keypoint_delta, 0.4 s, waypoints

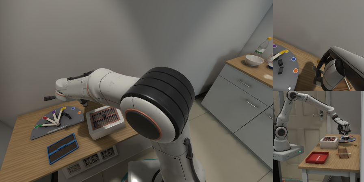R -317 575 477, 1 100 6, -17 -6 98, 0, tips 24 52 155, 26 80 157, 9 64 89, -15 61 80, -31 59 73. Base. Camera 671, 0 71 71, 100 0 0

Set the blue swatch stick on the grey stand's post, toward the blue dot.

R429500454498500499481500491t501509496i501491495m500500500r500500500l501500500 B500500500
